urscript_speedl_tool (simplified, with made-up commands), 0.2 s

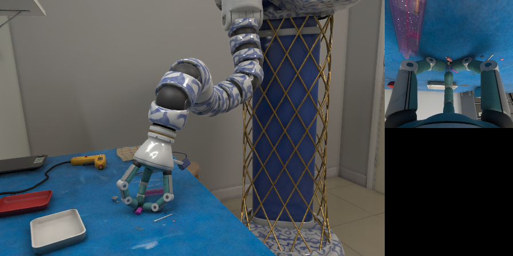R -126 286 562, -33 90 -29, 23 -21 -95, 16, tips 0 -16 132, 14 8 132, -14 8 132. Camera 290, -1 20 98, 100 4 0

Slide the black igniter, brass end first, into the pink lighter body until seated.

speedl(in_tool([0.000, 0.000, 0.000, 0.00, 0.00, 0.00]), a=5)
rq_move(226)
set_thumb([0.000, 0.000, 0.000])
set_index([0.000, 0.000, 0.000])
set_middle([0.000, 0.000, 0.000])
